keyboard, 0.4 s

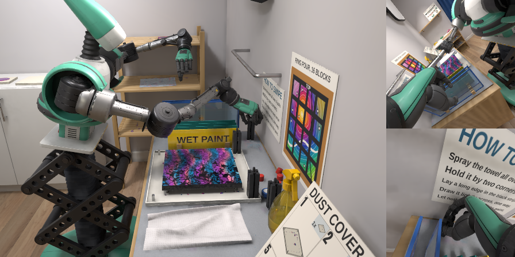R 245 517 1302, 21 94 27, 96 -14 -26, 28, tips 15 24 125, 24 67 125, 7 66 126, -10 40 66, -22 39 59. L -64 357 1460, -1 98 -22, 4 22 98, 14, tips 15 -27 125, 15 -67 125, 6 -43 74, -10 -40 66, -21 -39 60. Base. Camera 613, -1 39 92, 100 2 0

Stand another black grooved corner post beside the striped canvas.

R> x18 thumb 2 21 -7 index -1 -7 -3 middle -1 -7 -4 ring 0 0 -3 little 0 1 -2 L> x1
